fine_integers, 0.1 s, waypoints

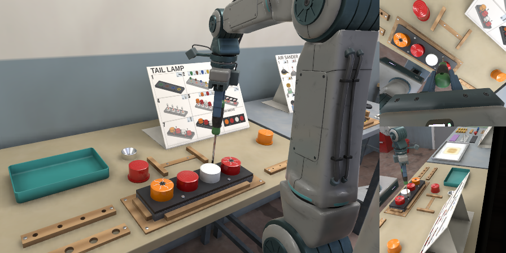R 445 -122 1081, 0 -1 -100, 64 -77 1, 31. Base. Camera -117 388 1351, 74 -55 -40, -57 -82 6
44489,-12184,108063,29429,10684,-17,3106,0,0,0

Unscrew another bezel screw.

44427,-12056,108085,31313,-616,67,45,5,0,-3
